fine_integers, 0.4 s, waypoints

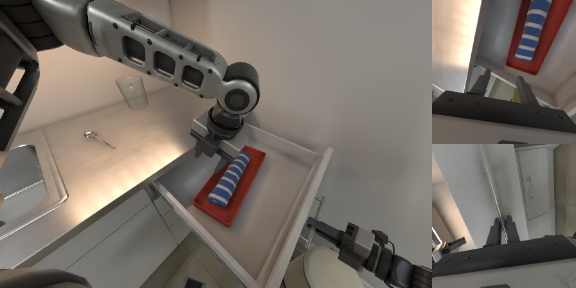R 360 -226 803, 53 77 -34, -17 -30 -94, 12. L 368 100 997, 10 29 -95, -29 -90 -31, 55. Base. Camera 123 20 1277, 73 18 -66, 24 -97 0
35968,-22572,80251,-18616,5563,-4207,1199,36774,9998,99733,-27952,4413,-775,5533,0,0,0

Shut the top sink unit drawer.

42572,-9923,80447,-18584,5586,-4122,0,36738,10022,99696,-27938,4410,-731,5533,-5,-4,-2
